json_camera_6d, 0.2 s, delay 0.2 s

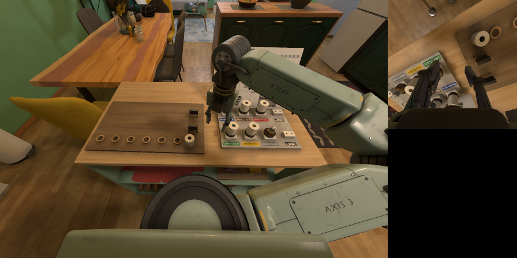R 88 -26 505, 0 59 80, -88 -37 28, 56. Base. Head 1 53. Camera 537, 0 -60 -80
{"arm": {"position": [0.088, -0.026, 0.505], "rotation": [-0.468, 0.712, -0.524, -0.884, -0.375, 0.280], "gripper": 0.056}, "base": [0.000, 0.000, 0.000], "head": [0.014, 0.932]}

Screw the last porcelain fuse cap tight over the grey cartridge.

{"arm": {"position": [0.018, -0.011, 0.510], "rotation": [0.306, 0.764, -0.568, -0.952, 0.244, -0.184], "gripper": 0.056}, "base": [0.000, 0.000, 0.000], "head": [0.014, 0.931]}
